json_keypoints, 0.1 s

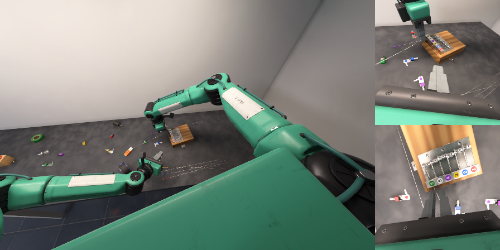R 635 -77 64, -5 -22 -97, -99 17 1, 10. L 460 -6 114, 65 -60 -47, -68 -73 0, 0. Base. Head -22 51. Camera 127 -27 750, 57 -24 -78, -38 -93 0
{"right": {"points": [640.5, -50.9, 181.4, 649.7, -79.6, 64.3, 620.2, -74.5, 64.5]}, "left": {"points": [382.3, 66.3, 170.2, 453.0, -13.3, 114.0, 466.6, 1.3, 114.0]}, "base": [0.0, 0.0, 0.000], "head": [-0.386, 0.898]}

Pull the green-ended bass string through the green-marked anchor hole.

{"right": {"points": [638.1, -57.6, 191.9, 650.7, -78.6, 73.5, 620.9, -75.6, 73.6]}, "left": {"points": [382.1, 66.1, 170.3, 452.8, -13.5, 114.1, 466.4, 1.1, 114.1]}, "base": [0.0, 0.1, 0.000]}
